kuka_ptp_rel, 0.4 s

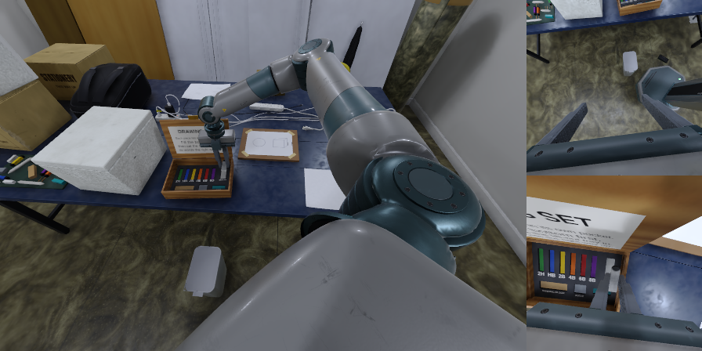R joints 90 46 -115 93 -91 66 -89, 618 -320 830, -2 -1 -100, -68 -73 2, 20. L joints 105 95 -80 136 108 -90 -1, 374 416 1113, 21 -22 -95, -71 -70 0, 128. Torso joints 732. Base. Head -45 52. Camera 109 -51 1450, 44 -44 -79, -70 -71 0

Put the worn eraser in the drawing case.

R: PTP_REL {A1 -0.75, A2 -0.64, A3 0.08, A4 -0.90, A5 -0.20, A6 -0.41, A7 -0.08}
R: GRIP(13.6)
L: PTP_REL {A1 -0.05, A2 0.03, A3 -0.07, A4 -0.11, A5 -0.04, A6 0.05, A7 -0.15}
